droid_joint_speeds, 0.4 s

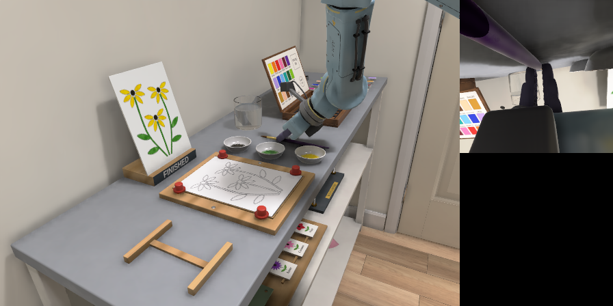R joints -19 55 -39 124 131 57 29, 601 -75 17, 71 0 -71, -1 100 0, 8. Torso joints 503. Camera 304 664 355, 48 -76 -44, -86 -51 -5

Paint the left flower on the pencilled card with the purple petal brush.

[0.00, -0.01, 0.00, 0.00, -0.01, -0.01, 0.01, 1.00, 0.000]
